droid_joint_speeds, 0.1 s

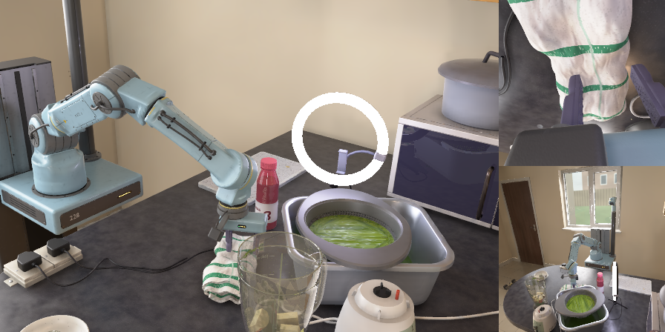R joints 10 56 22 68 -41 72 -125, 705 17 65, -1 0 -100, 87 49 -1, 50. Torso joints 590. Camera 1324 -762 716, -54 73 -41, 80 61 3

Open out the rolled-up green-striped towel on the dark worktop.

[-0.01, 0.14, -0.02, 0.03, 0.01, -0.18, 0.09, 0.31, 0.000]
